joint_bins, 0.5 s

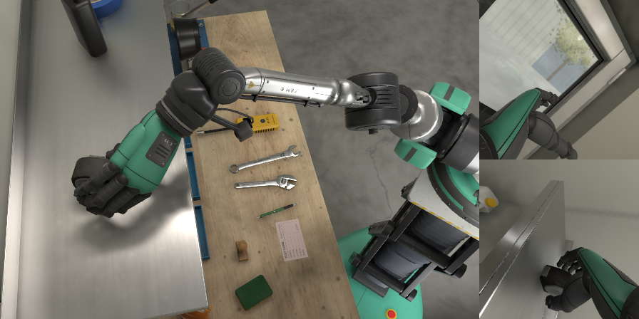R joints 141 16 125 23 48 59 92, 580 -573 32, 38 -72 -58, 88 47 0, 62, tips 15 9 125, 21 85 126, 4 85 125, -12 86 122, -27 88 109. L joints 8 105 61 138 66 -84 149, 327 236 62, 91 -41 -2, -41 -90 -14, 96, tips 15 12 123, 21 -106 124, 4 -106 125, -13 -107 122, -28 -104 102. Torso joints 461. Camera 696 -276 587, -40 -25 -88, -56 83 2

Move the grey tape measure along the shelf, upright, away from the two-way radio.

128 128 128 129 128 128 128 129 128 133 128 128 122 128 128 122 128 128 121 128 128 120 128 128 128 128 128 128 128 128 255 128 128 128 128 128 128 128 128 128 128 128 128 128 128 128 128
